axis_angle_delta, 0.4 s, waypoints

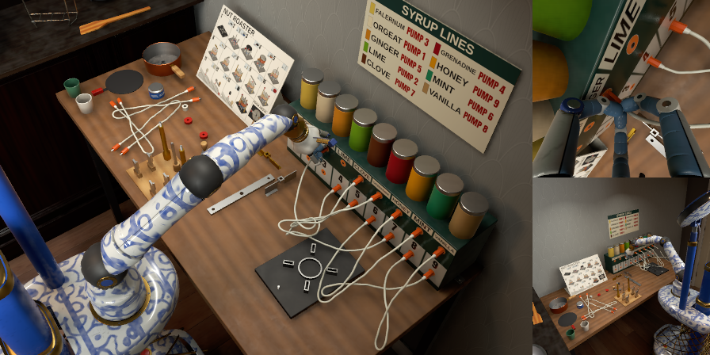R 752 19 164, 54 -2 -84, -84 3 -54, 1, tips 0 -6 128, 9 3 134, -8 4 134. Base. Camera -22 -772 1324, 38 53 -76, 81 -59 0

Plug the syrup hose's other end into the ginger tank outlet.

position: -0.2 0.0 -0.1; rotation: -0.01 -0.98 -0.22 0.4; gripper: 0.7; thumb: 0.0 0.7 -0.5; index: -2.3 -1.1 -2.1; middle: 2.3 -1.2 -2.1
base: 0.0 0.0 0.0
